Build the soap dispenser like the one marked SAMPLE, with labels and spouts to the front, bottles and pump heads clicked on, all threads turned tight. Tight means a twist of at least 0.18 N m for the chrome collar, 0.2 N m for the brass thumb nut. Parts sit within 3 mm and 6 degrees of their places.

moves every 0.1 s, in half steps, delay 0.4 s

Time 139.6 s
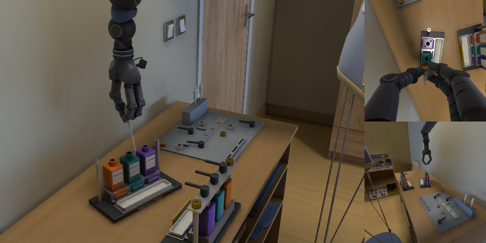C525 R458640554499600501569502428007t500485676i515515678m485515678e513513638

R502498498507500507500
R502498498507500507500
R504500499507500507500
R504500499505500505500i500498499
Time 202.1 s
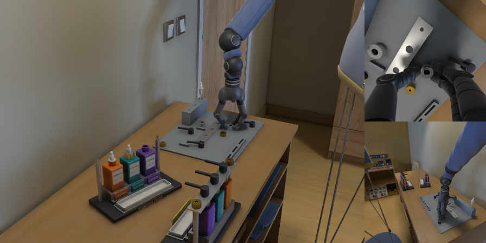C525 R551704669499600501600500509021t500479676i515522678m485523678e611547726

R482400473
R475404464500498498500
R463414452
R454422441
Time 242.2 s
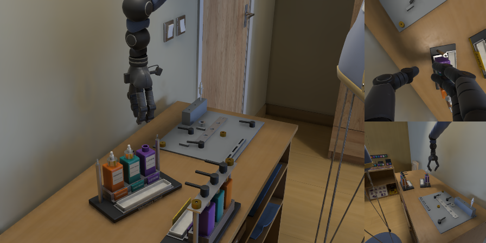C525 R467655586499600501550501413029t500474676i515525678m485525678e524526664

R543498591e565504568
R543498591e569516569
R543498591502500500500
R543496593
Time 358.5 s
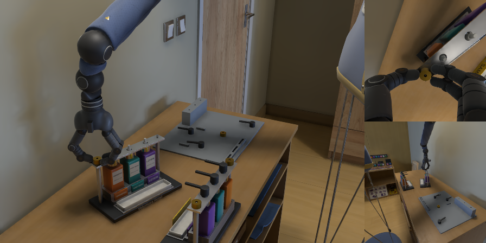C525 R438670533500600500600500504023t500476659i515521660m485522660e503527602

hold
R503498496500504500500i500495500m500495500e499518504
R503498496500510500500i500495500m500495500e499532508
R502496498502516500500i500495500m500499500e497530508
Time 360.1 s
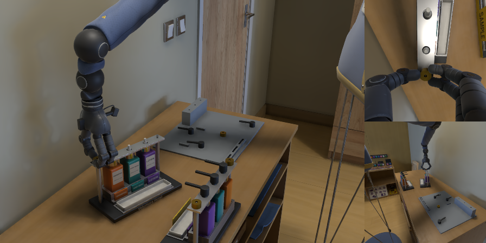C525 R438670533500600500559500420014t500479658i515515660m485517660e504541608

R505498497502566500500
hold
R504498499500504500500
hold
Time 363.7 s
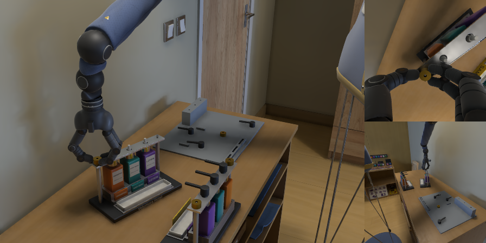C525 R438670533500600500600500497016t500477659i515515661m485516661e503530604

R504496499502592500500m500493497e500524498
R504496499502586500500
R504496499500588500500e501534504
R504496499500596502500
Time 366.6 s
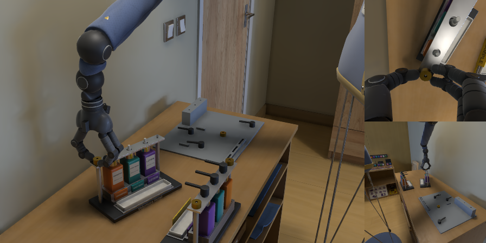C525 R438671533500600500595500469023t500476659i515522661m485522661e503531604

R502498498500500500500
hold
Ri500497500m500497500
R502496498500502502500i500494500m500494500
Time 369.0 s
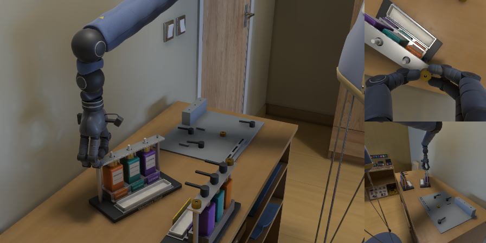C525 R439671533500600500469500405014t500479658i515514660m485517660e504548610

R504496499500496500500t500501499i500499499m500498499
R504496499500490500500t500499500i500501500m500501500
R504496499500480500500t500498500i500502500m500502500
R502496498500448500500t500497500i500503500m500504500e494484483
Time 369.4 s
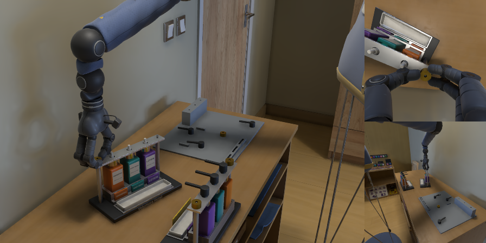C525 R439671533500600500459500409014t500479658i515514660m485517660e505550611

R502498498500416500500t500497500i500503500
R502496498500402500500e495468479
R502496500500400500500t500501500i500503500m500502500
R500496498500398500500i500503500m500501500
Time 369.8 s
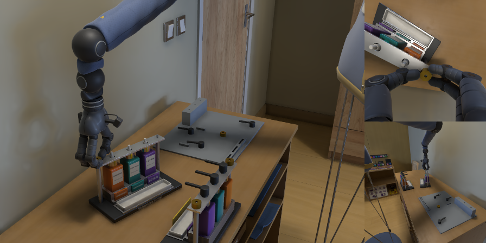C525 R439671533500600500471500404017t500477659i515516660m485518660e504547611

R502498498500396500500e496464473
R500496498500396502500
R500496498500394502500
R503496496500394500500e499466467
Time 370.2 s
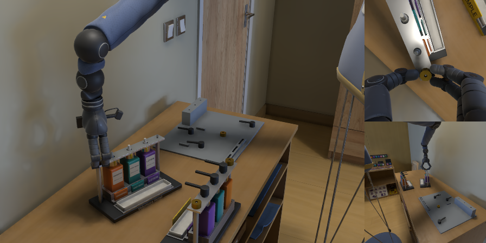C525 R438671533500600500544500410022t500476659i515519660m485521661e504539608

R502496498500400500500
R502496498500432500500
R502496498500474500500
Rt500501500
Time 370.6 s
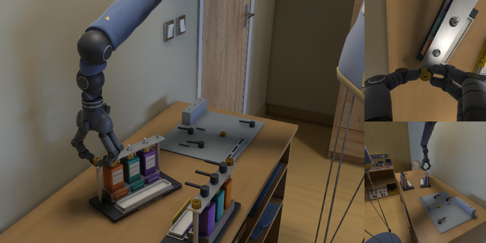C525 R438671533500600500595500470022t500477659i515521660m485522660e503530604

hold
Ri500497500m500497500
R502498498500502500500i500495500m500495500
R503498496500504500500i500495500m500495500e498518498
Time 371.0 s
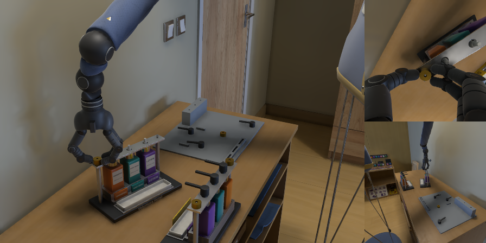C525 R438670533500600500599500511022t500476659i515521660m485522660e503524599

R503498496500508500500i500494500m500494500e499524508
R502498498500512502500i500498500m500494500e499526508
R502496500502518500500t500501499i500499499m500499499
R502496500502526500500t500504498i500498498m500498498
R502498498500552500500t500506497i500496498m500496497
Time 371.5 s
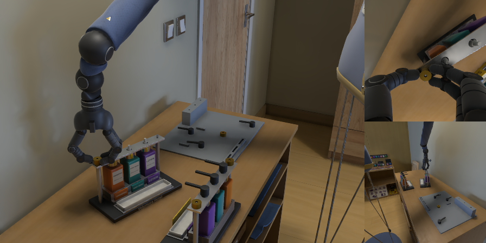C525 R438670533500600500600500509018t500477659i515517661m485518661e503525600

R502498498500582500500t500505498i500497498m500496498
R504496501500598500500t500505498m500496498
R504496499500598500500i500496498
R504496499502594500500t500506497m500495497e502534502
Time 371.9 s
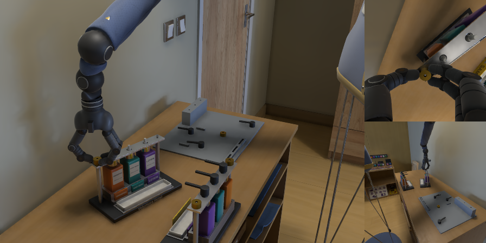C525 R438670533500600500600500495017t500477659i515516660m485516661e503528602

R504496499502586500500e501522496
R504496499500586500500m500494497
R504496499500594500500
R504496499502598500500e502538500
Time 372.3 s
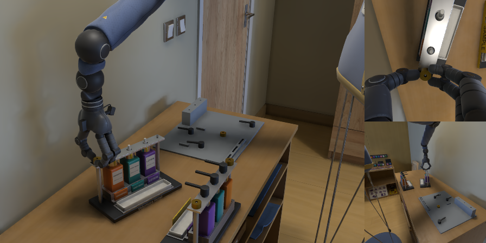C525 R438671533500600500574500433016t500478658i515515660m485516661e504537607

R505496497502598500500
R505496497500580500500
R504496499500540500500
hold
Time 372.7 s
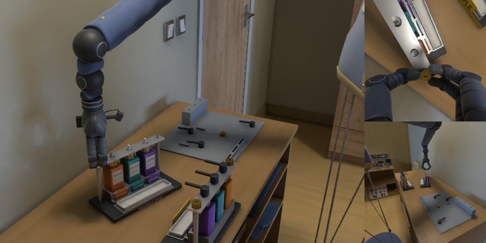C525 R438671533500600500514500401015t500478658i515515660m485517661e504544610

hold
Rt500504498i500497499m500494497e498490488
R502496498502494500500t500502499i500499499m500498499
R502496498500488500500t500499500i500501500m500501500
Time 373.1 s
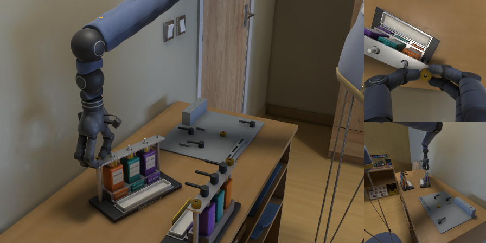C525 R439671533501600500459500409015t500478658i515515660m485517661e505549611

R502496498500480500500t500498500i500502500m500502500
R502496498500448502500t500497500i500503500m500504500e496480487
R502498498500416502500
R500496498500402500500t500499500i500503500m500503500
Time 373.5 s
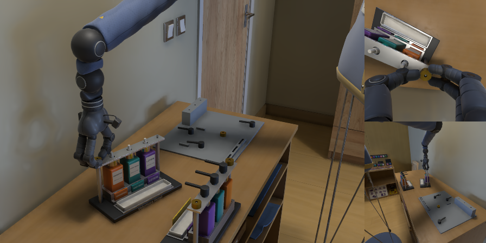C525 R438671533501600500460501408016t500478658i515515660m485517661e504547610

R502498498500400500500t500501500i500503500e493468477
R500496498500398500500m500501500
R502496500500398500500t500502500i500502500
R502496500500396500500t500501500e498466473
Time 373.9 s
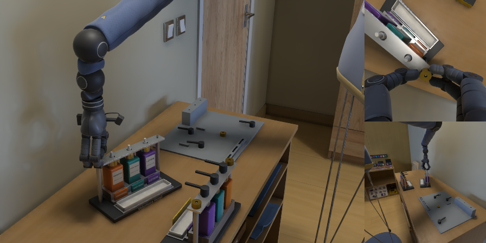C525 R438671533500600500498500400022t500475658i515518660m485521661e504543609

R500496498500396500500
R503496496500396500500
R502496498500398502500e500462470
R502496498500432502500
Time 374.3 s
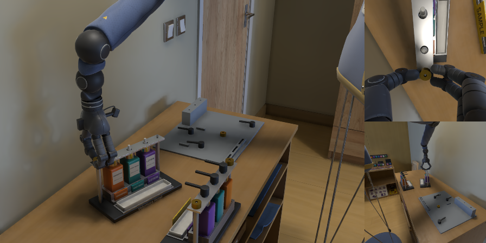C525 R438671533500600500569500427023t500476658i515521660m485522660e503534606

R502496498500474500500
hold
hold
hold
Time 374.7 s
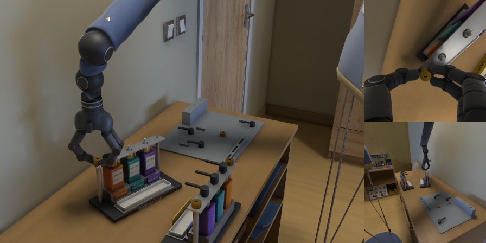C525 R438671533500600500600500499023t500477658i515522660m485522660e503525600

hold
R503496496500502500500t500505500i500495500m500495500
R502496498500504500500e498526502
R502496498500510500500t500499500i500495500m500494500e498530512
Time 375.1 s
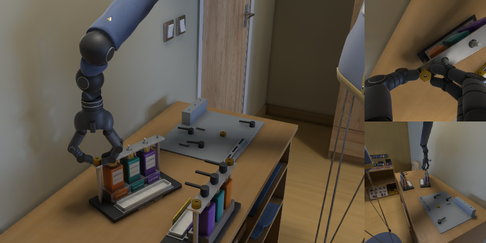C525 R438671533500600500599500511023t500477658i515522660m485522660e503523599

R504498499500514500500t500498500i500495500m500494500e499528510
R504498499502518500500i500495500m500500499
R502498498502530502500i500495500
R502498498500558502500t500502499i500499499m500498499
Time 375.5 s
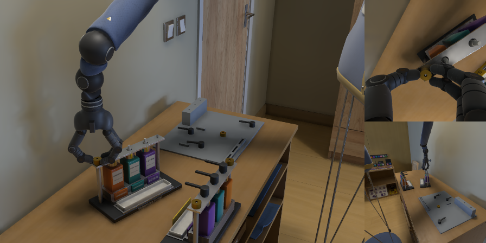C525 R438670533500600500600500509017t500479659i515518660m485519660e503525600

R502498498500584500500t500504498i500498498m500495499
R502498498500596500500t500507497i500497497m500493498
R502498498500600500500t500507497m500493497e502546512
R502498498500594500500
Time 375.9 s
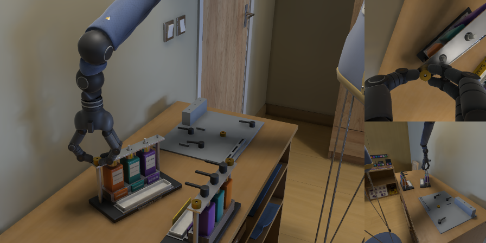C525 R438670533499600500600501493016t500477659i515514661m485517660e503528602

R502498498500588500500m500492497e498526500
R503496496500588500500
R501496496502594500500i500498499m500491496
R501498496502598500500t500506497m500489495e502540498
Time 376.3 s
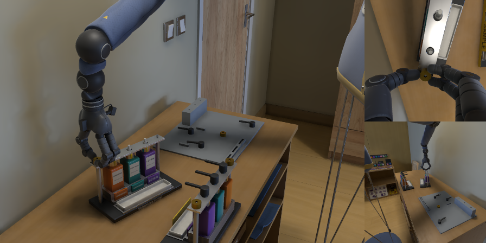C525 R438670533500600500572500430015t500478659i515513660m485517661e504537607

R500498498500600500500
R498496498500574500500
R498496500500534500500i500502502m500489495
Rm500488494
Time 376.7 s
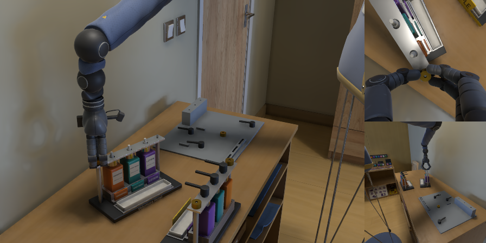C525 R439671533500600500510500401013t500479658i515512659m485518661e504543610

R502498498
hold
R502498498500498500500
hold
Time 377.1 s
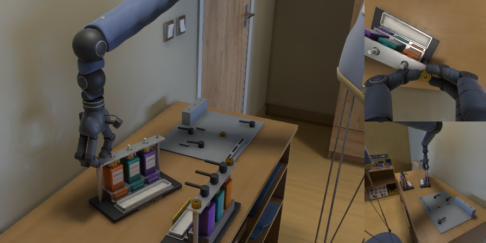C525 R439671533500600500459500409012t500479658i515509658m485518661e505549611

hold
R500496498502500500500t500505498m500490495
R496496497504498499500t500502499i500501500m500496498e496486471
R496496497502494498500t500499500m500501500e496478473
R496496497500484500500t500498500i500502500m500502500e495482481
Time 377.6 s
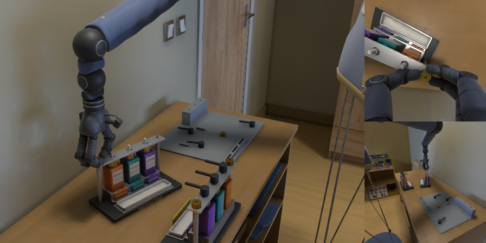C525 R439671533500600499460499408012t500479658i515510659m485518661e505549612

R496498499500452500500t500497499i500504500m500504500
R498498502500422500500t500497499i500505500m500505500
R498496502500414500500t500498499
R498496500500414500500t500499500i500503501
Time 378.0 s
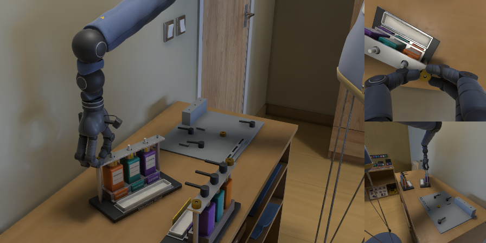C525 R439671533500600501462501407014t500478659i515510659m485518661e504546609

R500498498500412500500t500502500
R502498498500410500500
R504496501500434500500
R508498503500472500500i500497499
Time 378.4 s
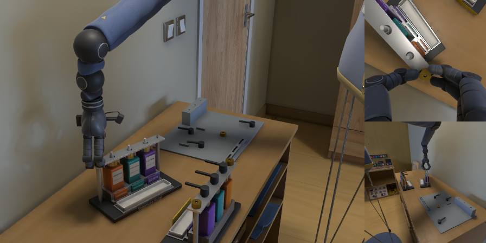C525 R438670533500600501510501401022t500474658i515515659m485523661e504540608

R502496500500494502500i500497499
Ri500497499
Rt500502501i500500501m500497499
R502498498t500505501m500493499
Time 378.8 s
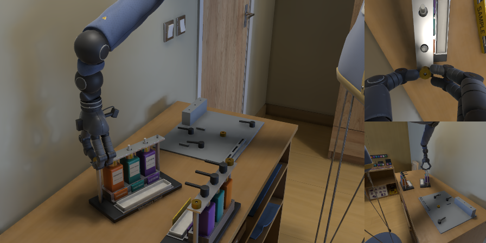C525 R438671532500600501564501424022t500476658i515518660m485523661e503535605

Ri500501501
R502498498500504500500t500500499m500494499
R502498498500510500500t500499500m500495500
R503498496500518500500t500501499i500499499m500499499
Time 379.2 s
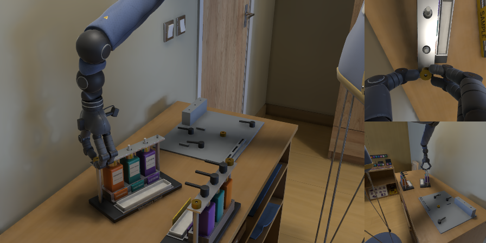C525 R438670533499600500566501425021t500476658i515517660m485523661e503535606

R503496496500524500500t500508497i500494497m500495497
R502498498500526500500t500512494i500491495m500492495
R502498498502526500500t500513493i500489495m500491495
R502496498502528500500t500514492i500488494m500489494
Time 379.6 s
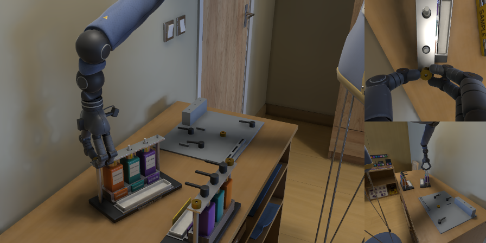C525 R438671533499600500564501423016t500478659i515517660m485517660e503535606

R502496498500528500500t500515491i500487493m500488494e499512496
R502496498500522500500
R502496498502516502500
R503496496502512502500
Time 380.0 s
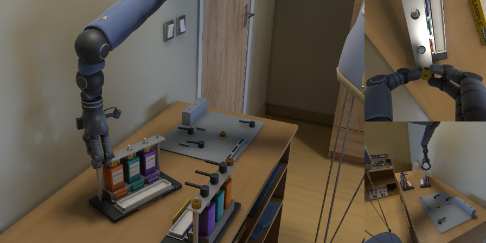C525 R438671533500600501548501412015t500479658i515517660m485516660e503538606

R503496496502510500500
R502496498500500500500
hold
hold
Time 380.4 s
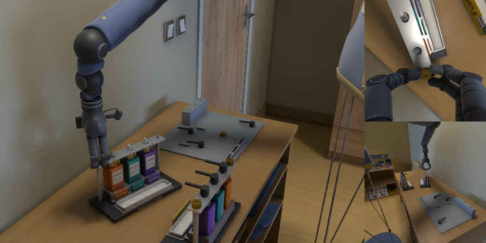C525 R438671533500600500534500406014t500480658i515517660m485516660e504539607

hold
hold
Rt500514492i500488493m500489494
Rt500506497i500494498m500495498
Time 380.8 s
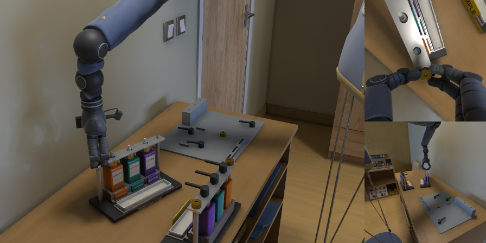C525 R438671533500600500533500405014t500480658i515517660m485516660e504539608

Rt500499500i500501500m500501500
Rt500498500i500502500m500502500
Rt500497500i500503500m500503500
Rt500496500i500504500m500504500
Rt500494500i500508500m500507500
Rt500496500i500506500
Rt500498500
Rm500502500
hold
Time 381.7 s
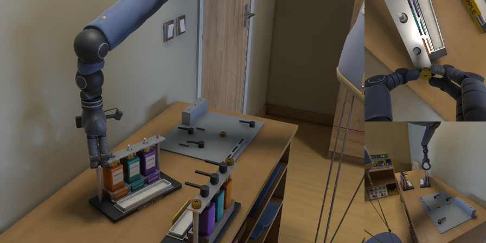C525 R438670533500600500532500405021t500476659i515520660m485519660e504539607

R502496498t500501500
R502494498
R502480498
R504462501
R520452517
R542454543
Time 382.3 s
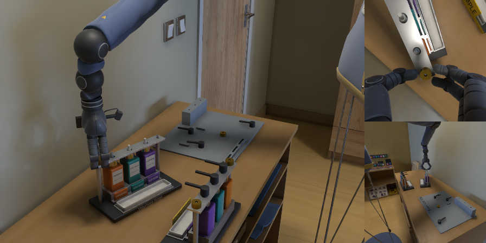C525 R438670533500600500532500405030t500472659i515526661m485525660e504539607

R559468565500498500500
R566486575e521484588
R570498575
R572500575
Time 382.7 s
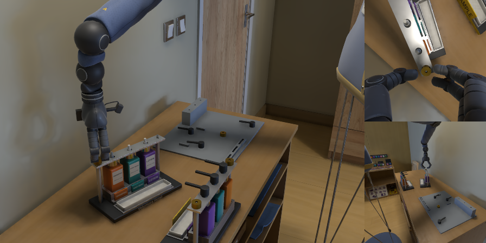C525 R439664535500600500532500405030t500473658i515526661m485525660e504535611

R572498575500498498500
R570496575
R569498577e538494583
R571500577e541490579
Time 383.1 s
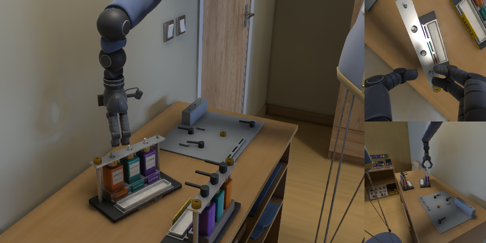C525 R453660550499600500533501406030t500473658i515526661m485525660e509530632

R572498575e545498580
R570496575502498498500e548502582
R569498577e549502576
R570498575e555498579
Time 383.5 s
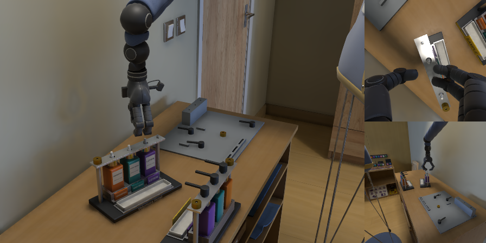C525 R468660568499600500534501406030t500473658i515526661m485525660e518528653

R570498575e561504580
R570498575500498498500e565504579
R569498577e569500577
R568496573
